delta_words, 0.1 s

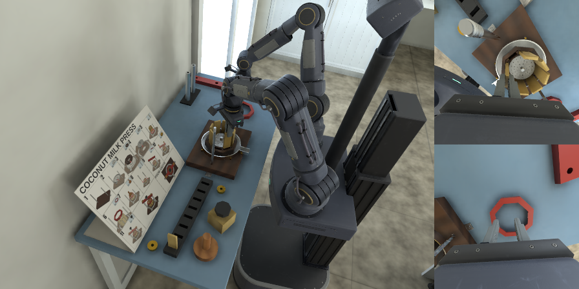R 171 936 1211, 0 100 0, 56 0 83, 34. L 104 857 903, 0 100 0, -45 0 89, 7. Base. Camera 1005, 5 72 70, 100 -7 0

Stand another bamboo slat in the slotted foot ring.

R right 0 open 1 L left 1 down 6 tipaway 0 close 7 B500500500
